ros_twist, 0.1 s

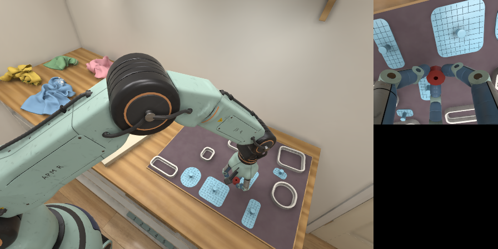R 473 -371 908, 0 0 -100, 67 74 0, 21, tips 0 -18 146, 16 9 146, -17 10 146. Base. Camera 78 -376 1551, 60 34 -72, 53 -85 4

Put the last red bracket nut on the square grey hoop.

twist: {linear: {x: 0.000, y: 0.000, z: 0.000}, angular: {x: 0.00, y: 0.00, z: 0.00}}
gripper: {position: 0.007}
thumb: {thumb_x: 0.000, thumb_y: 0.000, thumb_z: 0.000}
index: {index_x: 0.000, index_y: 0.000, index_z: 0.000}
middle: {middle_x: 0.000, middle_y: 0.000, middle_z: 0.000}
cmd_vel: {linear: {x: 0.000, y: 0.152}, angular: {z: 0.00}}
